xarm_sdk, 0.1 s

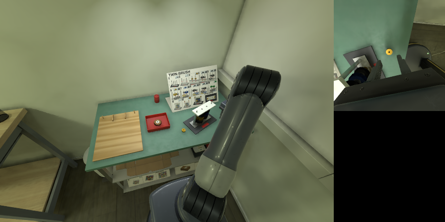R 418 -372 923, -1 0 -100, -94 -33 0, 44. Base. Head -16 46. Camera 18 130 1543, 67 -19 -72, -28 -96 0
arm.set_servo_cartesian([418.2, -372.5, 922.6, 179.8, 0.3, -70.8])
arm.set_gripper_position(341)
base.move(0.0, 0.0, 0.0)
head.move(-16.0, 46.0)

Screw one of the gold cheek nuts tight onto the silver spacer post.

arm.set_servo_cartesian([418.4, -371.6, 908.1, 179.8, 0.2, -70.8])
base.move(0.0, -0.1, 0.0)
head.move(-16.1, 45.9)
